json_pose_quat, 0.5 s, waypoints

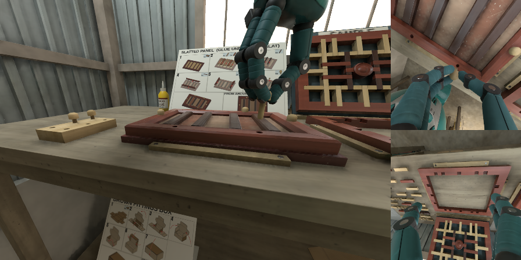R 370 -371 202, 29 -17 -94, 2 98 -17, 126, tips 0 -75 146, 12 74 147, -12 74 147. L 395 -28 94, -7 13 -99, 48 -86 -14, 7, tips 0 12 145, 12 -11 146, -12 -13 147. Base. Head 14 17. Camera 181 23 96, 93 23 -30, 25 -97 0
{"right": {"position": [0.370, -0.371, 0.202], "rotation": [0.148, -0.003, 0.985, -0.087], "gripper": 0.126, "thumb": [0.000, -0.075, 0.146], "index": [0.012, 0.074, 0.147], "middle": [-0.012, 0.074, 0.147]}, "left": {"position": [0.395, -0.028, 0.094], "rotation": [0.070, -0.965, -0.253, 0.018], "gripper": 0.007, "thumb": [0.000, 0.012, 0.145], "index": [0.012, -0.011, 0.146], "middle": [-0.012, -0.013, 0.147]}, "base": [0.000, 0.000, 0.000], "head": [0.248, 0.300]}

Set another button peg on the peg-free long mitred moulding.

{"right": {"rotation": [0.148, -0.003, 0.985, -0.084]}, "left": {"position": [0.395, -0.033, 0.087], "rotation": [0.069, -0.965, -0.251, 0.017], "gripper": 0.000, "thumb": [0.000, 0.002, 0.141], "index": [0.012, -0.006, 0.144], "middle": [-0.012, -0.003, 0.143]}}
